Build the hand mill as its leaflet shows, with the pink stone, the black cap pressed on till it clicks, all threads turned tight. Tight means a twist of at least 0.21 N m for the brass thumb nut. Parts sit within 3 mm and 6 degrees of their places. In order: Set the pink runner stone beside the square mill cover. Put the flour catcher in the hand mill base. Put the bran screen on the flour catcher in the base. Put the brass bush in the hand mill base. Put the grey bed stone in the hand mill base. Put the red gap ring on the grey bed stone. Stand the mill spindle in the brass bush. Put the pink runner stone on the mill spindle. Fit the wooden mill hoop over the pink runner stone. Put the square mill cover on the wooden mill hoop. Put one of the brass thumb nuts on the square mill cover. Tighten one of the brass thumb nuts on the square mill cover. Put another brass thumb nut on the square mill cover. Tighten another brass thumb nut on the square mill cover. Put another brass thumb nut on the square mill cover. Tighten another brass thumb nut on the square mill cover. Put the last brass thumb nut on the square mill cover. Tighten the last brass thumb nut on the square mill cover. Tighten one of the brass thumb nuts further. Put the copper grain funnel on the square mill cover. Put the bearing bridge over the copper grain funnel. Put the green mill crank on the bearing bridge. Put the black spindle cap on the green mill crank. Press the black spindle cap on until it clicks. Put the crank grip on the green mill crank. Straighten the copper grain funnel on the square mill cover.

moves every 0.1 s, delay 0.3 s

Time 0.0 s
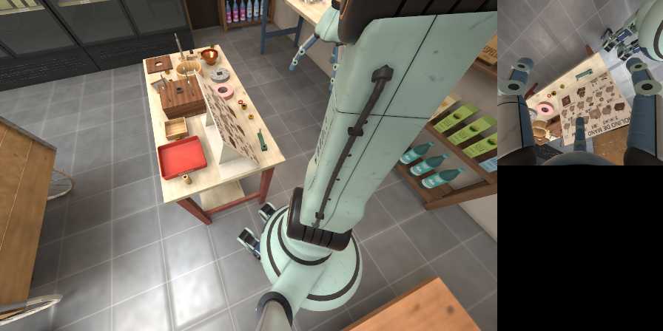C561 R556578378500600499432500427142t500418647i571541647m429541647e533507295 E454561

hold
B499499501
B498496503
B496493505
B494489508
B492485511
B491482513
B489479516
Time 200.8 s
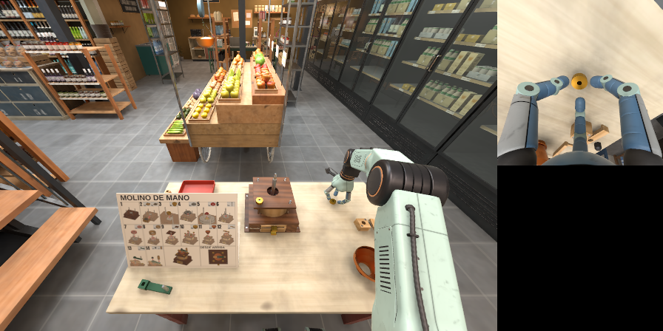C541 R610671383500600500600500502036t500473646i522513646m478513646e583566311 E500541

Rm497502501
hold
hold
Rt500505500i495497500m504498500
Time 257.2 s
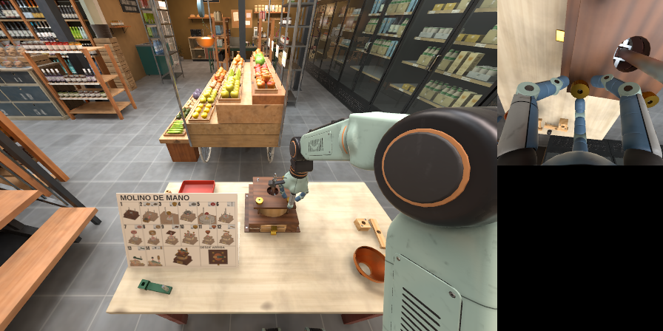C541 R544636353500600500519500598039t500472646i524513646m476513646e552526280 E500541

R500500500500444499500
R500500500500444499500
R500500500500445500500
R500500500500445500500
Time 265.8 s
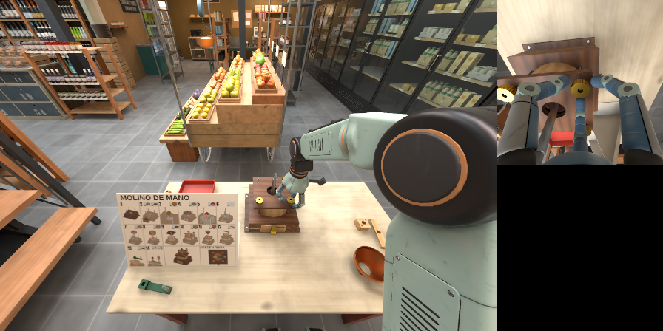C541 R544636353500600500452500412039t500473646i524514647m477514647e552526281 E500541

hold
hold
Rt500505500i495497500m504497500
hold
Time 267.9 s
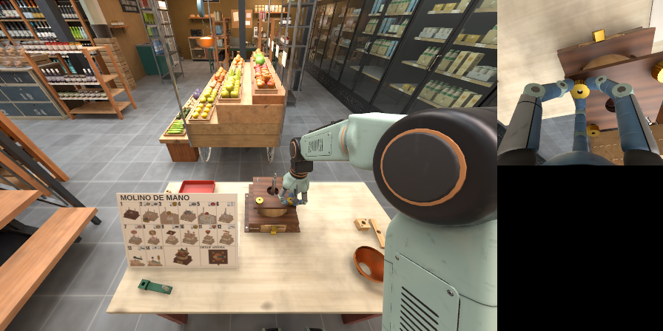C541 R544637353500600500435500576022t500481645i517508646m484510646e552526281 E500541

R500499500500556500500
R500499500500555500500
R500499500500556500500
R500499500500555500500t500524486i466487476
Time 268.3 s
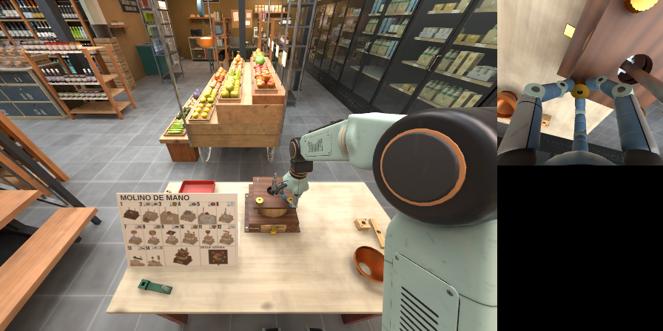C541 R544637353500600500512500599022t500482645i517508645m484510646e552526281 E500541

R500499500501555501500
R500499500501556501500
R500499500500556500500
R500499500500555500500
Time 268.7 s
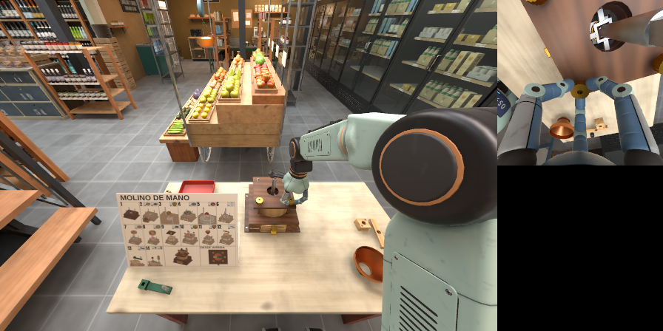C541 R543637353500600499582500557022t500482645i516509645m483510646e552526281 E500541

R500499499500555500500
R500499499500555500500
R500499499500556500500
R499499499500556500500
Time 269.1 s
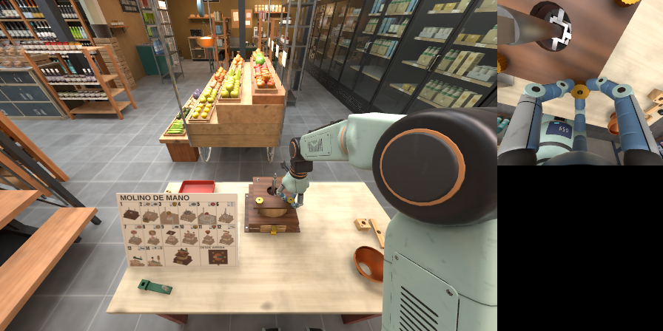C541 R544637353500600500597500477022t500482645i516509645m483509646e552526281 E500541

R499499499500551500500
R499499499500533500500
hold
hold
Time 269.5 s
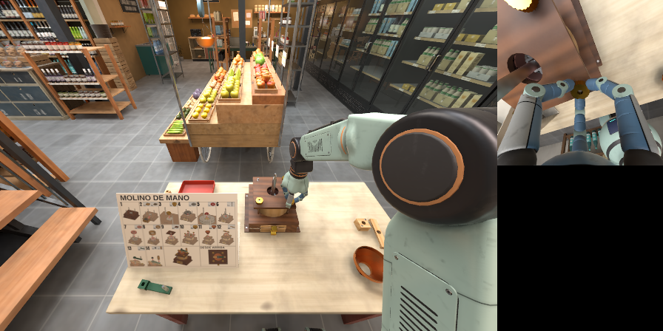C541 R544637353500600499549499413022t500482645i516509645m483509646e552526281 E500541

hold
Rt500512494i482493490m518489490
Rt500499500i499500500m501500500
R499499500501499500500t500498500i502501500m498501500
R499499500501495500500t500496500i503502500m497502500
R499499500500476500500t500496500i503502500m497502500
R499500500500457500500
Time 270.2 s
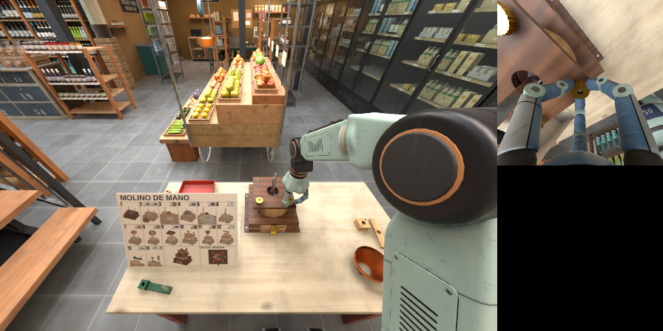C541 R544637353500600499531499405023t500481645i517510646m482510646e552526281 E500541

R500500500500448500500t500499500i502501500m497501500
R500500499500446500500t500498501i502501500m498501500
R500500500500445500500t500498501i502501500m498501500
R500500500500445500500t500497501i502501500
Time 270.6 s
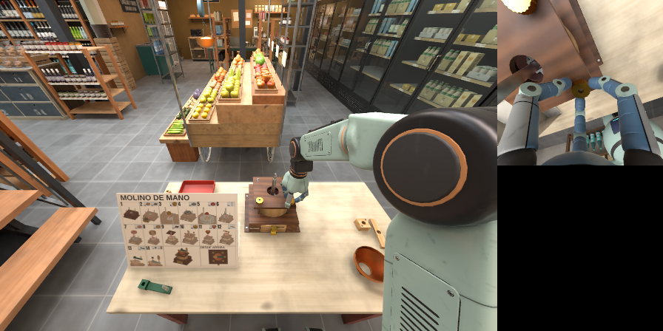C541 R543637353500600500561500421032t500476645i521512646m479512646e552526281 E500541

R501500500500445499500
R501500500500446499500m499501500
R500500500500445500500
R500500500500445500500
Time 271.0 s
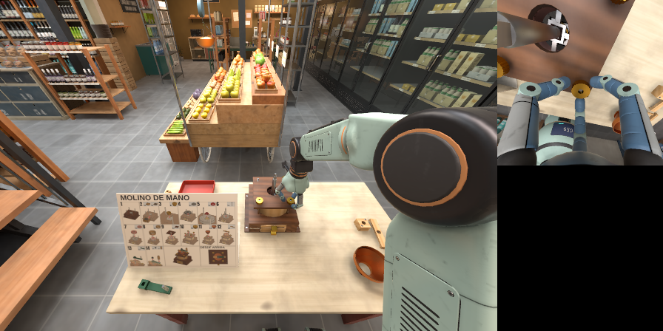C541 R543637353500600500600500491036t500474646i523513646m477513646e552526281 E500541

R500500500500445500500
R500500500499445500500
R500500500500444500500
R500500500500446500500
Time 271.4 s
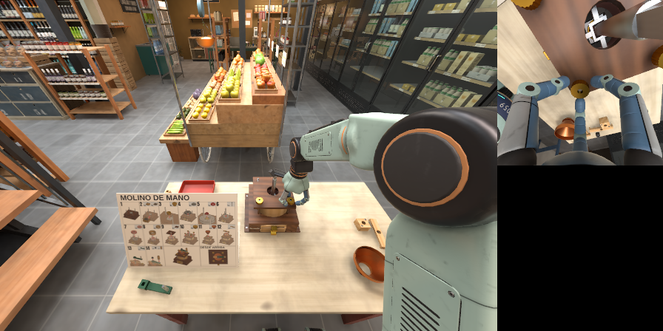C541 R544637353500600500574500568038t500473646i523513646m476514646e552526281 E500541

R500500500500446499500
R500500500500445499500
R500500500500445500500
R500500500500446500500
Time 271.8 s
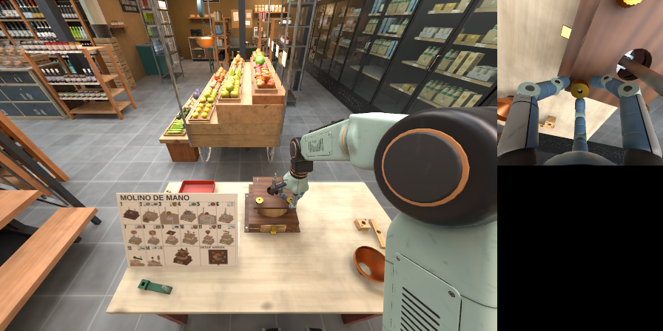C541 R544637353500600500500500600038t500473646i523513646m476514646e552526281 E500541

R500500500500445500500
R500500500500445500500
R500500500500446499500
R500500500500446499500
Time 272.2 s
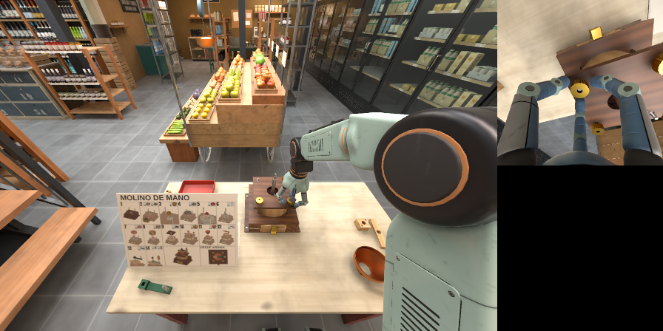C541 R544637353500600500426500568038t500473646i523513646m476514646e552526281 E500541

R500500500500445500500
R500500500500445500500
R500500500500445500500
R500500500500445500500
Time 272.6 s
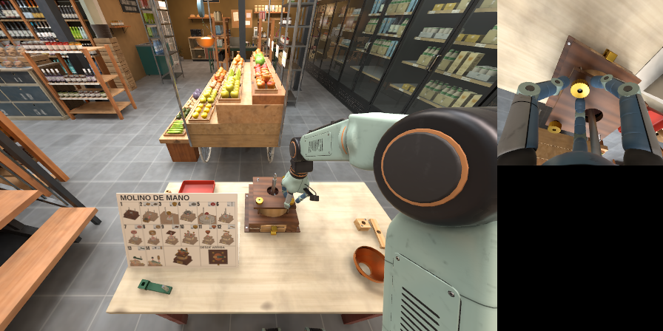C541 R544637353500600500400500491038t500473646i523513646m476514646e552526281 E500541

R500500500500445499500
R500500500500449499500
R500500500500469500500
R500500500500489500500
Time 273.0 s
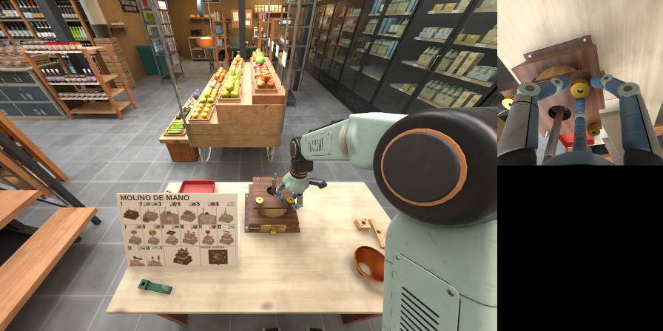C541 R544637353500600500439499421038t500473646i523513646m476514646e552526281 E500541

hold
hold
Rt500511500i490495500m510494500
hold
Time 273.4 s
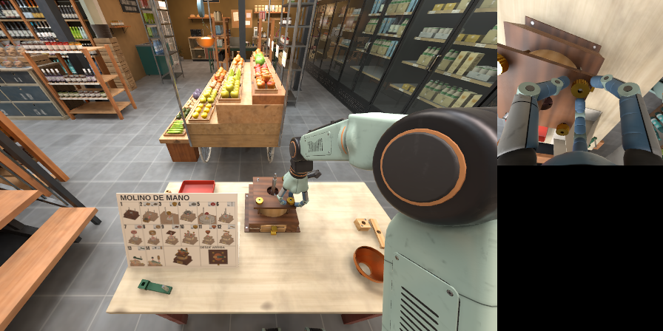C541 R544637353500600500484500401038t500473646i523513646m476514646e552526281 E500541

Rt500510500i491495500m510494500
R500500500500505501500t500507496i490494495m510495495
R500501500500523501500t500519488i476485482m524486482
R500501500500542500500t500529480i465480469m534480470
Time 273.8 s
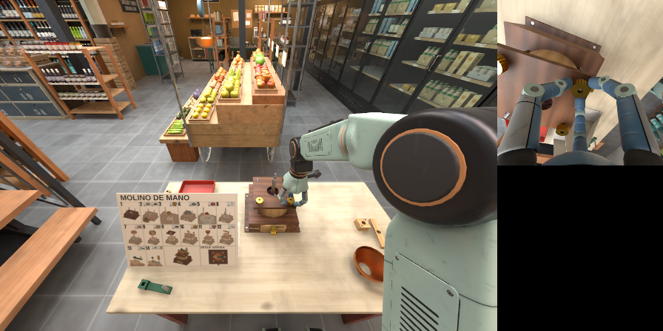C541 R544637353500600500483500401026t500480647i518511647m482511647e552526281 E500541

R500500500500550500500i465480470
R500499500500553500500i465480470
R500499499500554500500t500528482m533482472
R500499499500553500500
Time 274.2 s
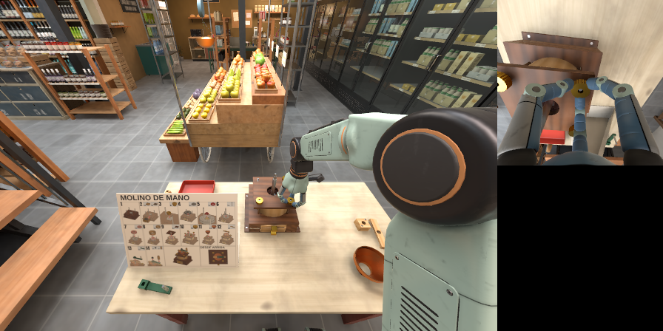C541 R544637353500600500452500412022t500481645i517509646m484509645e552526281 E500541

R499499499500554500500
R499499500500554500500
R499499500500554500500
R499498500500554501500
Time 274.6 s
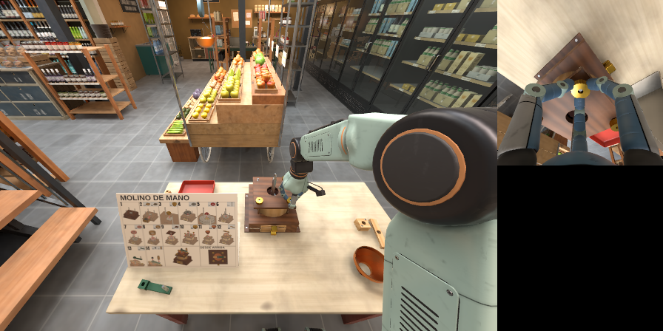C541 R544637353500600500404500473021t500482645i517510645m484508645e552526281 E500541

R499498500500553501500
R499499500500551500500
R499499500500545500500
R498498500501537500500
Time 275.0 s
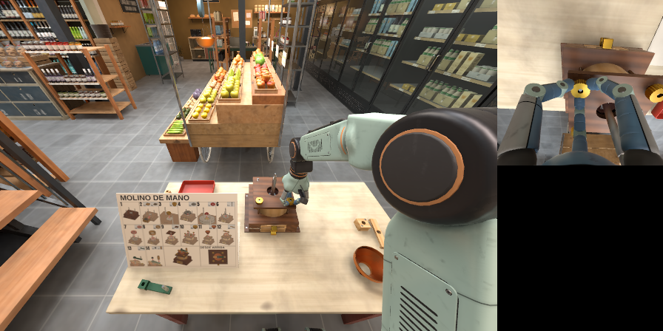C541 R544637353500600500415500552021t500481645i517509645m484508645e552526281 E500541

R498498500501533500500
R499498500500533500500
R499498501500532501500
R498498501500532501500
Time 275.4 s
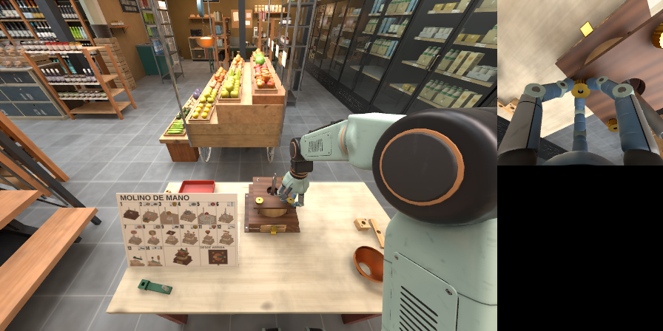C541 R544637353500600500465500594021t500481645i517509645m484508645e552526281 E500541

R498498501501533500500
R498498501501530500500
R498498501500519500500
hold
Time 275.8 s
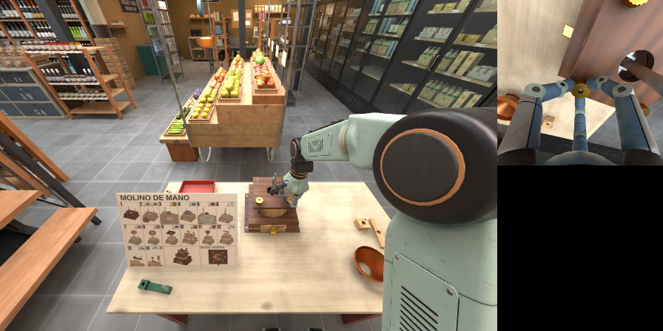C541 R544637353500600499514501599021t500482645i517509645m484509645e552526281 E500541

hold
R498498501501514500500i463481469m532480473
R498498502501527500500
R498498502500531500500
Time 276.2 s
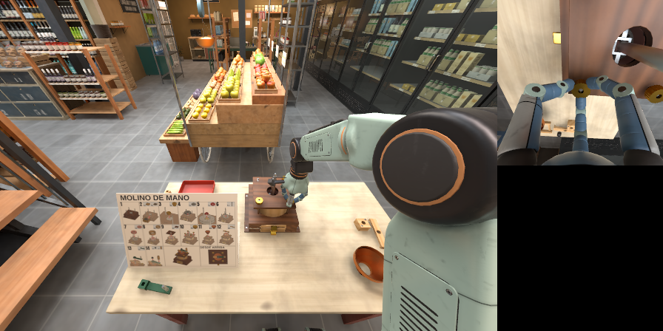C541 R544637353500600499541501591021t500482645i518508645m485510645e552526281 E500541

R499498502500532500500i462484470m531477472
R500498501501532500500i463488472m530474472
R500498500501532500500
R500498501500532500500i462493472m526469472
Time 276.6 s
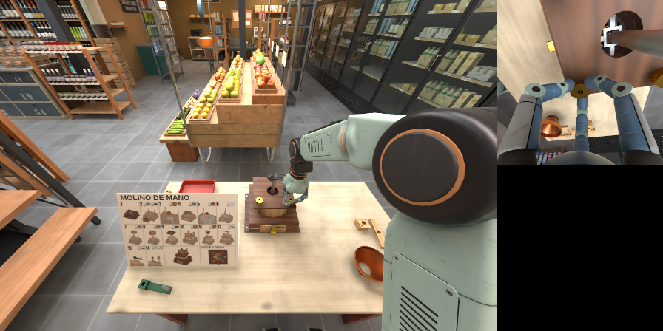C541 R544637353500600499567500574021t500482645i518504645m486514645e552526281 E500541

R501498501500530500500i460495472m524466472
R501498501501519500500t501526483i460497472m522464472
Rt501526484i459498473m522463472
hold
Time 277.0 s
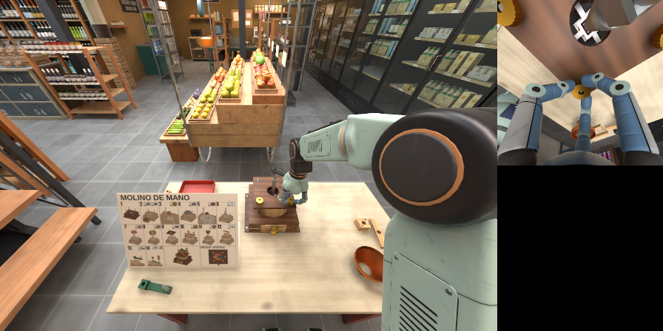C541 R543637353500600499594500534021t500483644i518500644m491518644e552526281 E500541

Rt501527483i459500472m522462470
R501497500500503500500t501527483i459501473m521461471
R501498500500513500500t501527483i458502472m521460470
R501498500500523500500t502527483m521459470
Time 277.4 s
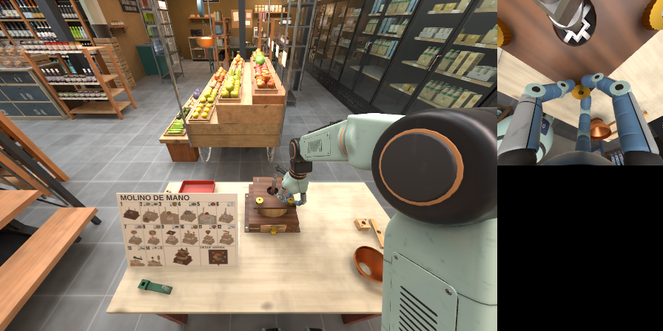C541 R543637353500600500598500519021t500483644i518500644m490517644e552526281 E500541

R501498500501528500500t502527483i458503473
R501498500501528500500t502527483i458504473m520457469
R501497499500518500500t502526483i457505473
R501498499500508500500t502526484i457506473
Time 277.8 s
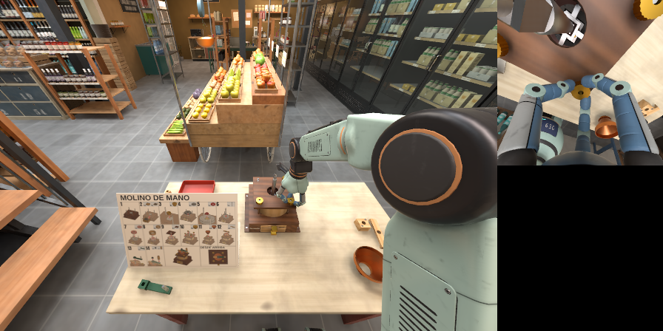C541 R543637353500600499600500501021t500483644i518501644m490517644e552526281 E500541

Rt502527483
Rt502527483
Rt502521488i463500477m522464473
Rt501507496i487498494m510487493
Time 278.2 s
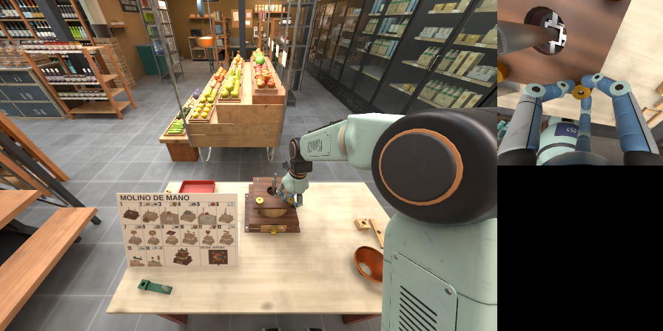C541 R543637353500600500597500476021t500483644i518500644m490518644e552526281 E500541

Rt500499500i501500500m499500500
Rt500497500i502502500m497502500
R501498500t500496500i503504500m495502500
Rt500492501i507509501m490502501
Rt500491501i508510502m488497502
Rt500495501i504512502m490495502
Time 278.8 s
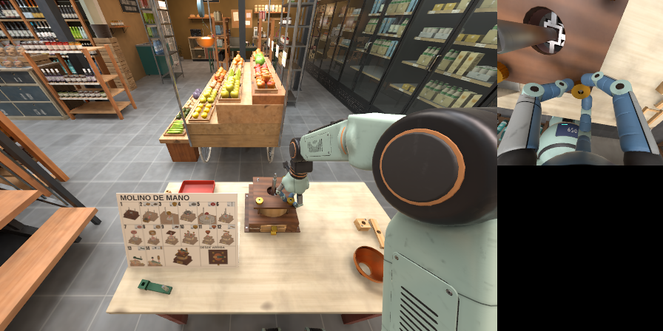C541 R543637353500600500597500475026t500480645i521499644m490519644e552526281 E500541

Rt500498501i500508501
Ri498505501m497497501
hold
hold
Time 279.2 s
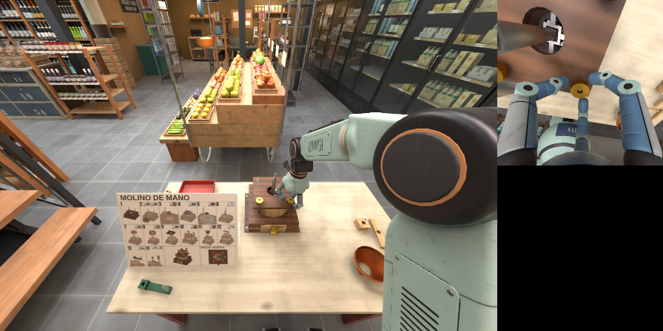C541 R544637353500600500597500475041t500471646i527509646m478517646e552526281 E500541

hold
R501487499t500496500i503502500m497502500
R505476496500499500500
R519475487500497500500t500497500
R534483477500494500500m498501500
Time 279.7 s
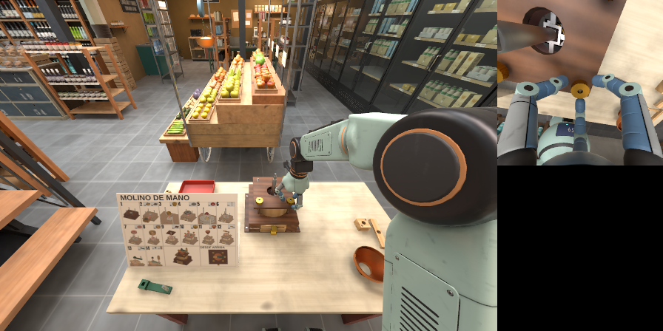C541 R544637353500600500597500475042t500471646i525514647m475515647e552526281 E500541

R542493471500492500500
R545501469500491500500
R546508469499490499500
R545513470499489499500
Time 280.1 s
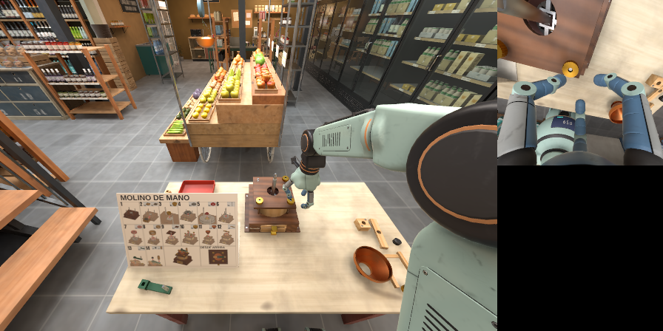C541 R552628348500600500598500479049t500467646i528516647m472516647e555521272 E500541

R545515470499488499500
R545515470500487499500
R544516470500487499500
R544516470499487499500
